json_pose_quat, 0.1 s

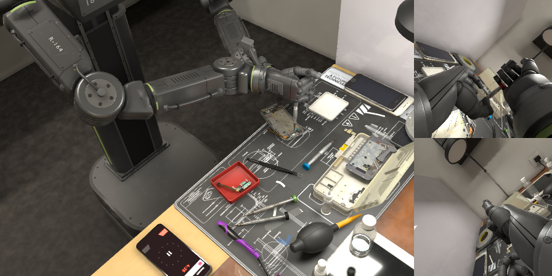R 562 189 163, 40 92 -1, 91 -40 5, 0, tips 46 84 65, 19 39 47, 4 38 45, -11 35 39, -24 36 54. L 538 144 87, 76 -65 0, -65 -76 0, 12, tips 14 -22 90, 15 -57 92, 6 -36 62, -8 -34 55, -18 -33 50. Base. Camera 937 -415 763, -53 39 -75, 69 72 -11
{"right": {"position": [0.562, 0.189, 0.163], "rotation": [0.369, -0.586, -0.404, -0.597], "gripper": 0.000, "thumb": [0.046, 0.084, 0.065], "index": [0.019, 0.039, 0.047], "middle": [0.004, 0.038, 0.045], "ring": [-0.011, 0.035, 0.039], "little": [-0.024, 0.036, 0.054]}, "left": {"position": [0.538, 0.144, 0.087], "rotation": [0.244, 0.664, -0.245, 0.663], "gripper": 0.012, "thumb": [0.014, -0.022, 0.090], "index": [0.015, -0.057, 0.092], "middle": [0.006, -0.036, 0.062], "ring": [-0.008, -0.034, 0.055], "little": [-0.018, -0.033, 0.050]}, "base": [0.000, 0.000, 0.000]}

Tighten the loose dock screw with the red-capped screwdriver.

{"right": {"position": [0.562, 0.189, 0.162], "thumb": [0.046, 0.084, 0.066], "index": [0.020, 0.041, 0.047], "middle": [0.004, 0.040, 0.044], "ring": [-0.011, 0.037, 0.039], "little": [-0.024, 0.037, 0.053]}, "left": {"position": [0.547, 0.134, 0.087], "rotation": [0.231, 0.669, -0.232, 0.667], "thumb": [0.014, -0.021, 0.091], "ring": [-0.009, -0.034, 0.055]}}
